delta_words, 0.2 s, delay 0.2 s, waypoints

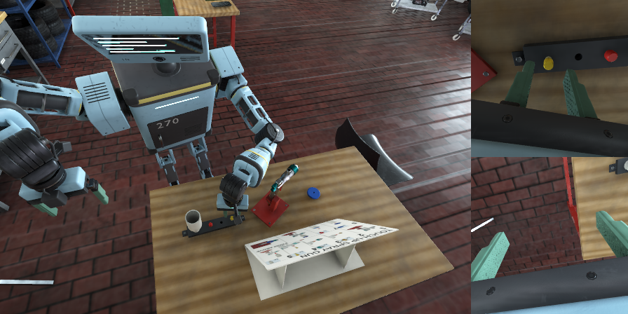R -383 539 263, -1 100 1, 96 0 29, 110. L 14 838 379, 0 100 -1, -100 0 3, 37. Base. Camera 907, 3 78 62, 100 -3 0

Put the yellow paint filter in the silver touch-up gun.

R up 1 tipaway 0 L right 1 down 26 tipaway 0 close 9 B500500500
